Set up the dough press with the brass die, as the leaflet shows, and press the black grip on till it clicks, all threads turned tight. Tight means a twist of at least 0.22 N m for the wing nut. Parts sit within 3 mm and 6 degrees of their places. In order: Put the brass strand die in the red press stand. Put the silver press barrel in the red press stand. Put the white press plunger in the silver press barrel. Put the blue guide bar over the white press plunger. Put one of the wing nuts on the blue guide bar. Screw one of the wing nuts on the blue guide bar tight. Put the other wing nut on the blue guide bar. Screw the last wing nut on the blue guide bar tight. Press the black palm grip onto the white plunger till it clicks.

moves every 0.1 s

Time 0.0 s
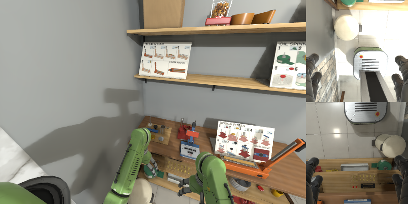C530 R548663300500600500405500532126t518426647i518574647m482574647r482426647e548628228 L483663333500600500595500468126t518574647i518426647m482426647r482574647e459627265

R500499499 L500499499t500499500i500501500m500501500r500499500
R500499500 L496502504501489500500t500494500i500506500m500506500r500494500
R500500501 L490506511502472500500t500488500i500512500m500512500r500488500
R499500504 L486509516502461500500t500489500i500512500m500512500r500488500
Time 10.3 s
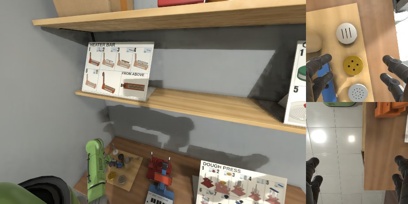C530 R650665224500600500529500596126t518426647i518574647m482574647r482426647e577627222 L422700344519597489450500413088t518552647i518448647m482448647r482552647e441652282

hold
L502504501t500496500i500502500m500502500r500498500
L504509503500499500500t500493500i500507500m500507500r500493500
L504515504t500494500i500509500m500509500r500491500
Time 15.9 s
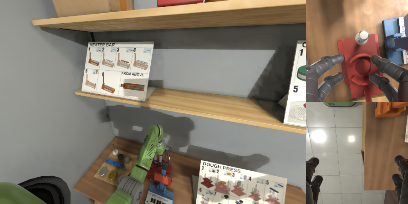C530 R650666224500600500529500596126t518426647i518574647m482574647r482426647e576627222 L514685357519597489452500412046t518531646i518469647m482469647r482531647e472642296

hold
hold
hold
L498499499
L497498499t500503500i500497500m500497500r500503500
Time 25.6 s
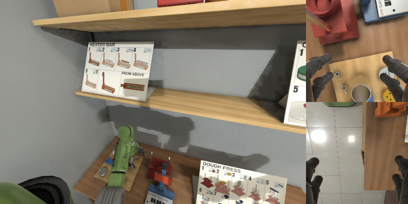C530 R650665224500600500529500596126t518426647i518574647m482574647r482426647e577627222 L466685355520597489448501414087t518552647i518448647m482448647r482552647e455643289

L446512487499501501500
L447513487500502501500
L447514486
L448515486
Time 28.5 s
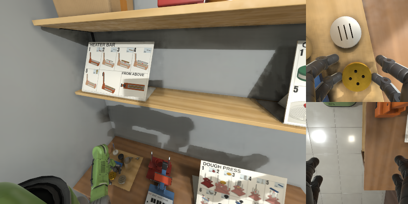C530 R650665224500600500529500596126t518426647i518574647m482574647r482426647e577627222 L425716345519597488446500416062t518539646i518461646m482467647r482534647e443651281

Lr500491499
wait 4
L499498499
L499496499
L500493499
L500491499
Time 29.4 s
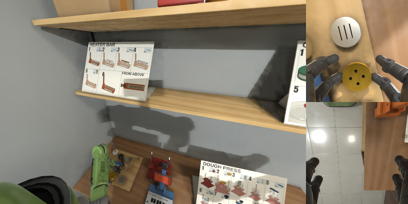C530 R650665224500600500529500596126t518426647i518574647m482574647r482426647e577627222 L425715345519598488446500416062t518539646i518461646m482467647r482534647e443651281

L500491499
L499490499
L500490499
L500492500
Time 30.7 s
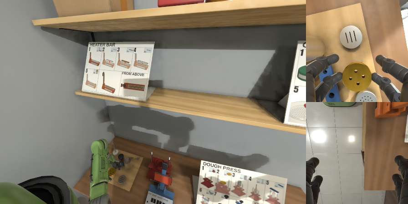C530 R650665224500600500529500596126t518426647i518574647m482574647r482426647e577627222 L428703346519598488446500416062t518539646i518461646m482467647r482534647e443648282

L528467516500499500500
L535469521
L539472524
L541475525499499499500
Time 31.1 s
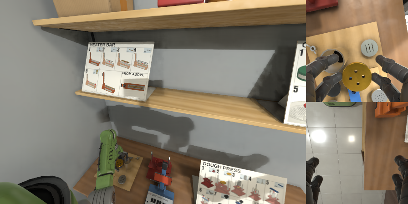C530 R650665224500600500529500596126t518426647i518574647m482574647r482426647e577627222 L442690355518598488447500415062t518539646i518461646m482467647r482534647e446643289

L542478526
L543479527
L543482527501499500500
L543483527
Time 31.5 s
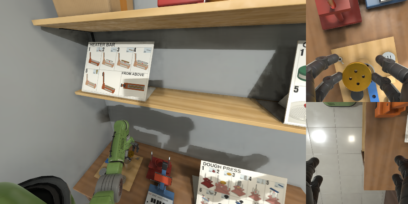C530 R650665224500600500529500596126t518426647i518574647m482574647r482426647e577627222 L461681367519597488448499415062t518539646i518461646m482467647r482534647e452638300

L544484525501499499500
L546486523
L546488518
L546490513501499500500
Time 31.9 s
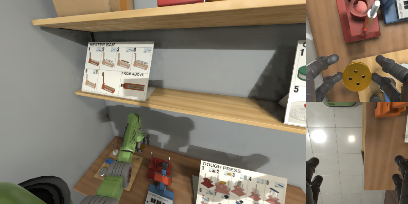C530 R650665223500600500529500596126t518426647i518574647m482574647r482426647e577627222 L481676377519597488449499414062t518539646i518461646m482467647r482534647e460633310

L546493508
L547496503501499499500
L547499497
L545501491
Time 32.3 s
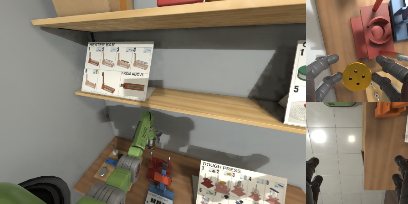C530 R650665223500600500529500596126t518426647i518574647m482574647r482426647e576627222 L502674379519597488450499414062t518539646i518461646m482467647r482534647e470630314

L538504486501499499500
L529507482
L517510477
L508511473
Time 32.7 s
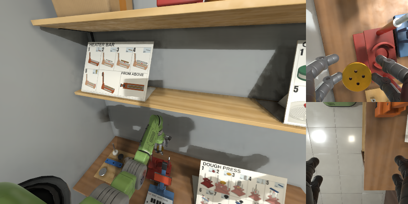C530 R649666223500600500529500596126t518426647i518574647m482574647r482426647e576627222 L515677371519597489450500413062t518539646i518461646m482467647r482534647e475634308

L499513470
L493514470
L492513473
L494509480
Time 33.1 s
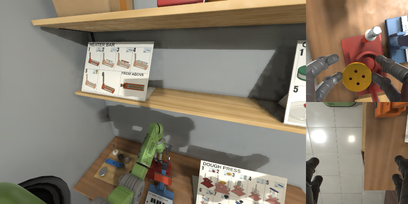C530 R650665223500600500529500596126t518426647i518574647m482574647r482426647e577627222 L514683359520597489451501413062t518539646i518461646m482467647r482534647e473643298

L496505489
L498502496
hold
hold
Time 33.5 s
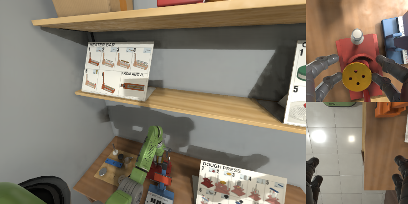C530 R650666224500600500529500596126t518426647i518574647m482574647r482426647e576627222 L514685357520597489451500413062t518539646i518461646m482467647r482534647e472645295

L499501495500499500500
L499504491
L499505491
L499504494
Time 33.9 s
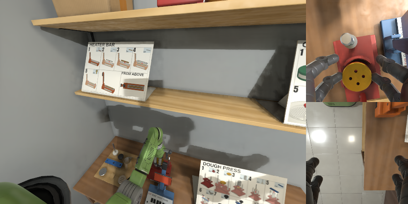C530 R650665223500600500529500596126t518426647i518574647m482574647r482426647e576627222 L514687354520597489451500413062t518539646i518461646m482467647r482534647e471647293

L499504497
L499504499
L499504500
L498504499
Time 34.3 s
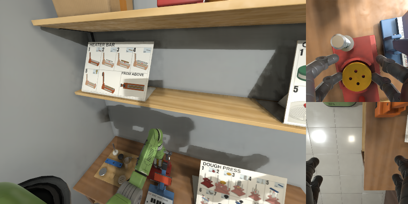C530 R650666224500600500529500596126t518426647i518574647m482574647r482426647e576627222 L514689354520597489451500413062t518539646i518461646m482467647r482534647e471647292

L498505499
L499506499
L499506499
L499504500
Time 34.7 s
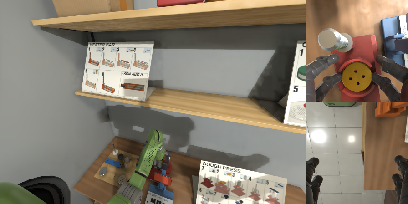C530 R650666224500600500529500596126t518426647i518574647m482574647r482426647e577627222 L514692353520597489451500413062t518539646i518461646m482467647r482534647e471648292

L499502500
hold
Lr500493499
hold
Lm500506499r500495499
Lm500502500r500498500
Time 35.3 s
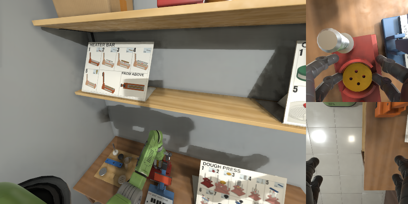C530 R650666224500600500529500596126t518426647i518574647m482574647r482426647e577627222 L514692354520597489451500413062t518539646i518461646m482468647r482535647e471648292

Lm500499500r500500501
Lt500502500i500498500m500498500r500501500
Lt500503500i500497500m500497500r500502500
Lt500503500i500497500m500497500r500503500
Lt500501500i500499500
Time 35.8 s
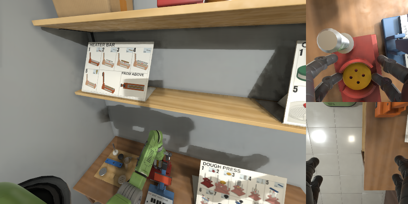C530 R650666224500600500529500596126t518426647i518574647m482574647r482426647e577627222 L514692354520597489451500413068t518542646i518458646m482465647r482536647e471648292

Lt500499500m500497500r500504500
Li500501500r500504501
Lm500497501r500504501
Lr500504501
hold
Lm500498500r500504501
L498501499t500501500i500499500m500496500r500506500
L498498499t500503500i500497500m500489500r500512500
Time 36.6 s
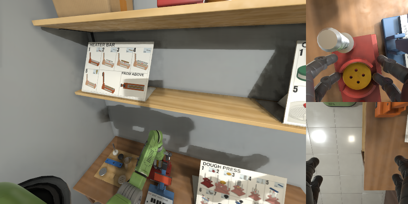C530 R650666224500600500529500596126t518426647i518574647m482574647r482426647e576627222 L514692354520597489451500413067t518542646i518459646m482461647r482539647e471648292

L498493499m500489499r500512499
L496486501m500495499r500506499
L492482503m500500499r500499499
L484480506500500501500m500502500r500496500
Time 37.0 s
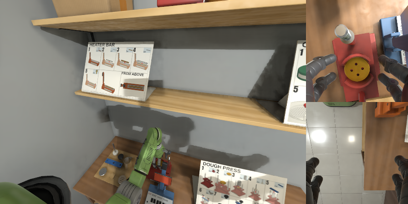C530 R649666224500600500529500596126t518426647i518574647m482574647r482426647e576627222 L512686355520597489451500413071t518544646i518456646m482454646r482547646e470647293

L476479510501500502500m500502500
L469482512502501503500
L463488511503502505500
L459495508503502507500
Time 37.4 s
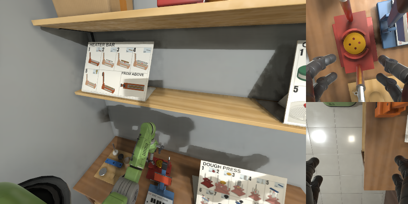C530 R650666224500600500529500596126t518426647i518574647m482574647r482426647e577627222 L500680359515598492450501413072t518544646i518456646m482456646r482544647e467643295

L457500506503502508500
L457504505504503507500
L457506504504503507500
L457509504504502507500
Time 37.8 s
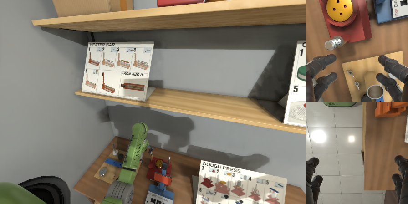C530 R650665224500600500529500596126t518426647i518574647m482574647r482426647e577627222 L479682363504600498446500416072t518544646i518456646m482456646r482544647e462644293

L457511503503501506500
L455513503
L453514502
L457513502
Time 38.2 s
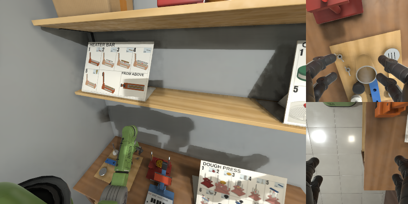C530 R650666224500600500529500596126t518426647i518574647m482574647r482426647e577627222 L462687364500600499446500416072t518544646i518456646m482456646r482544647e456647291

L463511502
L471509501
L479506501
L489503500
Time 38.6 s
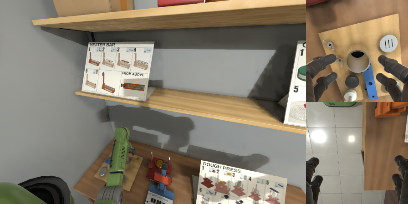C530 R650665224500600500529500596126t518426647i518574647m482574647r482426647e577627222 L449691365500600499446500416072t518544646i518456646m482456646r482544647e452648291

Le499486495
Le500487495
Le500486495
hold
hold
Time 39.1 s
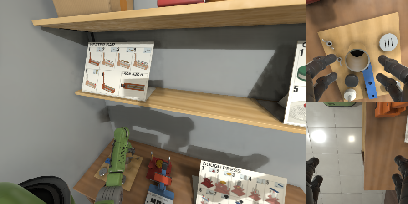C530 R650665224500600500529500596126t518426647i518574647m482574647r482426647e577627222 L448691365500600500446500416072t518544646i518456646m482456646r482544647e452648291

L499509499t500494500i500506500m500506500r500494500
L499518498t500489500i500512500m500511500r500489500
L500521498501501500500t500488500i500512500m500512500r500488500
L500519499t500488500i500512500m500512500r500488500
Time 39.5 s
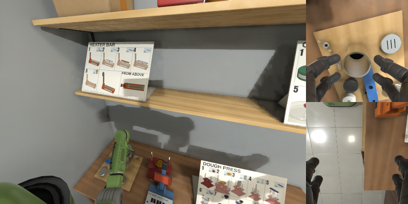C530 R650665224500600500529500596126t518426647i518574647m482574647r482426647e577627222 L448696365500600500446499416057t518536647i518463646m482463646r482537647e452650289

L499516499t500489500i500512500m500512500r500488500
L499511499t500497499i500504499m500504499r500496499
Lt500493498i500511497m500510497r500490497
Lt500486495i500519494m500519494r500481494
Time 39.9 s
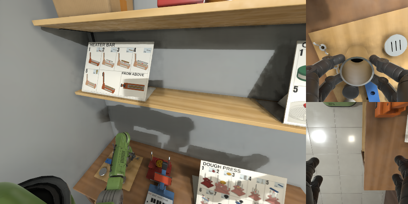C530 R650666224500600500529500596126t518426647i518574647m482574647r482426647e577627222 L448702365500600500445500416040t519528646i518472646m482472646r482528646e452651289

Lt500483495i500524493m500523493r500477493
L499501499i500523493
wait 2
L500498499
L499494499
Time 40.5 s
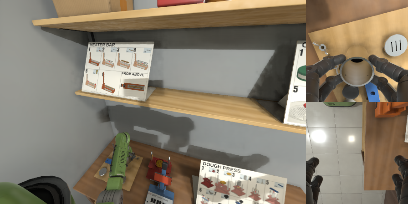C530 R650665224500600500529500596126t518426647i518574647m482574647r482426647e577627222 L448702365500600500445500416037t519527646i518473646m482473646r482527646e452651288

L499489500
L499485500
L500484499
L500484499
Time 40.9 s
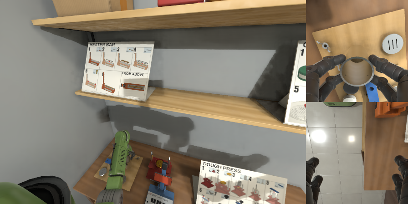C530 R650665223500600500529500596126t518426647i518574647m482574647r482426647e577627222 L448698364500600500445500416037t519527646i518473646m482473646r482527646e452650288

L500489500
hold
hold
hold
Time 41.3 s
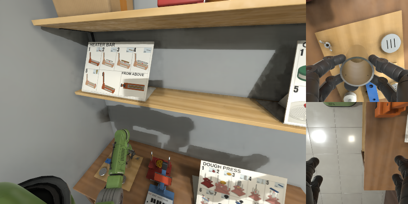C530 R650665224500600500529500596126t518426647i518574647m482574647r482426647e577627222 L448695365500600500445500416037t519527646i518473646m482473646r482527646e452649289

hold
L504488500
L510477502500501500500
L520473505500503500500
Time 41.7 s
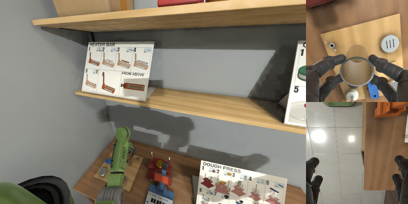C530 R650665223500600500529500596126t518426647i518574647m482574647r482426647e577627222 L452689366500600501444500417037t519527646i518473646m482473646r482527646e453648290

L530474508500504500500
L538474511500505500500
L543474513500506500500
L545476513500506499500
